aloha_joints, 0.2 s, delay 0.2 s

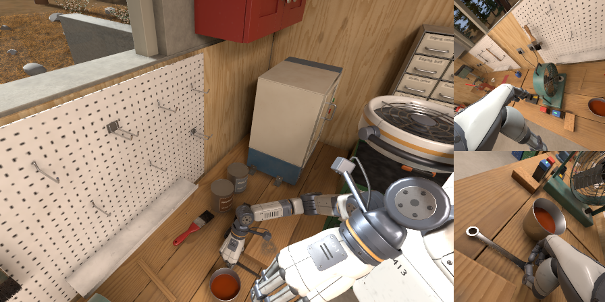R joints -6 43 3 91 63 -70 -50, 350 -333 876, -14 -14 -98, 70 69 -20, 0, tips 18 36 107, 18 58 107, 6 43 75, -10 40 66, -22 39 60. L joints 141 16 -88 89 104 -96 74, 384 -15 1407, 0 0 -100, -100 0 0, 96, tips 15 12 123, 21 -106 124, 4 -106 125, -13 -107 122, -28 -104 102. Torso joints 715. Camera 546 123 1809, -22 -76 -61, -97 23 5
[2.463, 0.288, -1.538, 1.558, 1.807, -1.675, 1.289, 1.00, 0.015, 0.012, 0.123, 0.021, -0.106, 0.124, 0.004, -0.106, 0.125, -0.013, -0.107, 0.122, -0.028, -0.104, 0.102, -0.111, 0.747, 0.054, 1.594, 1.091, -1.216, -0.876, 0.00, 0.018, 0.036, 0.107, 0.018, 0.058, 0.107, 0.006, 0.043, 0.075, -0.010, 0.040, 0.066, -0.022, 0.039, 0.060, 0.715]

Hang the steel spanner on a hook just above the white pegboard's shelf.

[2.462, 0.288, -1.538, 1.558, 1.806, -1.675, 1.288, 1.00, 0.015, 0.012, 0.123, 0.021, -0.106, 0.124, 0.004, -0.106, 0.125, -0.013, -0.107, 0.122, -0.028, -0.104, 0.102, -0.082, 0.734, 0.013, 1.564, 1.050, -1.217, -0.854, 0.00, 0.017, 0.036, 0.106, 0.018, 0.058, 0.107, 0.006, 0.043, 0.075, -0.010, 0.041, 0.066, -0.021, 0.039, 0.060, 0.715]
